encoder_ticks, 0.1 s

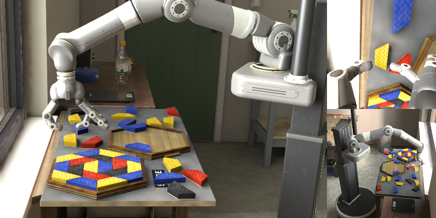R joints -42 67 -18 55 -3 75 150, 649 399 900, -5 -3 -100, -82 -57 6, 43, tips 0 -34 158, 30 122 159, 0 32 160, -30 122 159. Torso joints 836. Base. Camera -270 1809 1465, 36 -89 -28, -92 -39 5
1567,2810,1846,2675,2019,2899,3754,43,0,-34,158,30,122,159,0,32,160,-30,122,159,836,0,0,2048

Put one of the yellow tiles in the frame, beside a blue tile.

1568,2823,1847,2676,2028,2882,3763,43,0,-34,158,30,125,156,0,32,160,-30,125,156,836,0,0,2048
